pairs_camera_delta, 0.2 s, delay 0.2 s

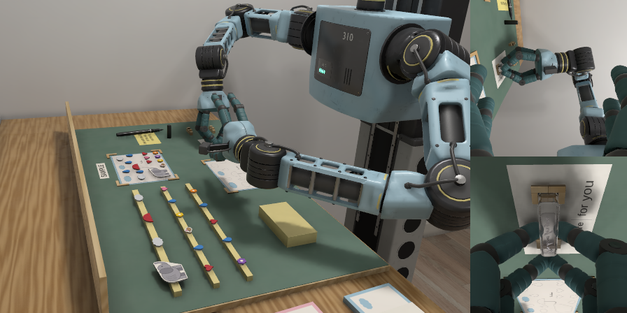R -54 -45 1225, 5 99 14, 93 -10 37, 8, tips 19 -12 130, 19 12 131, -19 5 130, -19 -7 130. L -28 -65 983, -38 -37 85, 5 -93 -37, 112, tips 19 66 131, 19 -65 131, -19 -65 131, -19 66 131. Base. Camera 451, 5 -93 -37

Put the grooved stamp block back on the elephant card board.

R: position x=+0 y=+1 z=+1 grip=-8 thumb thumb_x=+0 thumb_y=+1 thumb_z=+0 index index_x=+0 index_y=-2 index_z=-1 middle middle_x=+0 middle_y=-2 middle_z=-1 ring ring_x=+0 ring_y=+2 ring_z=-1 | L: position x=-4 y=+6 z=-4 rotation rx=-3.9 ry=+0.7 rz=-1.5 grip=-17 thumb thumb_x=+0 thumb_y=-12 thumb_z=+0 index index_x=+0 index_y=+11 index_z=+0 middle middle_x=+0 middle_y=+12 middle_z=+0 ring ring_x=+0 ring_y=-12 ring_z=+0 | base forward=+0 left=+0 turn_left=+0.0
